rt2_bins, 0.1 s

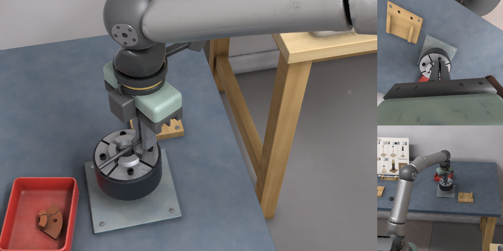R 572 -247 137, 1 1 -100, -47 88 1, 4. Camera 637 256 768, -16 -62 -77, -97 24 1

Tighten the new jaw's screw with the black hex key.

0 128 127 128 128 127 86 255
